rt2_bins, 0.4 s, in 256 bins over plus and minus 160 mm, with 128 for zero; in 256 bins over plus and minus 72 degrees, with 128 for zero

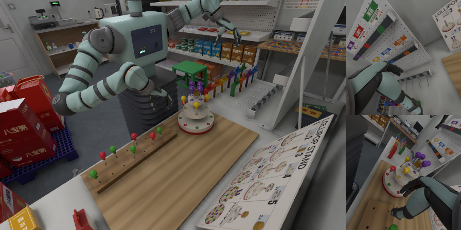R 350 -170 170, -7 -1 -100, 43 90 -4, 40, tips 12 12 105, 18 65 106, 4 66 106. L 420 201 357, 0 0 -100, -87 -50 0, 81, tips 13 10 103, 18 -89 104, 3 -90 105. Base. Camera 838 -525 577, -60 52 -61, 69 72 -7

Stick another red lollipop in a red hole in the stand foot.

0 152 75 101 129 134 101 127 128 128 128 128 128 128 128 128 128 128 128 128 128 128 128 0 128 128 128 128 128 128 128 128 128 128 128 128
